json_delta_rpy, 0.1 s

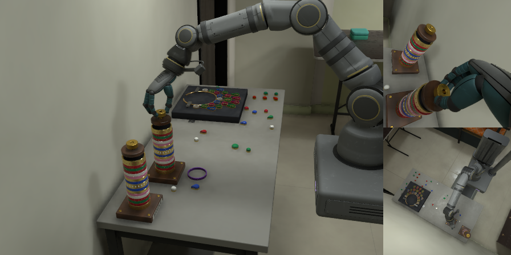R 610 28 218, 0 0 -100, 76 65 0, 21, tips 13 22 104, 18 56 105, 3 56 105. Base. Camera 262 980 709, 23 -85 -48, -97 -24 -4

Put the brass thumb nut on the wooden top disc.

{"arm": {"position": {"x": 0.7, "y": -0.7, "z": -1.3}, "rotation": {"roll": 0.0, "pitch": 0.0, "yaw": -11.5}, "grip": 0.08, "thumb": {"thumb_x": -0.4, "thumb_y": -1.0, "thumb_z": 0.8}, "index": {"index_x": -0.6, "index_y": 0.9, "index_z": 0.1}}}
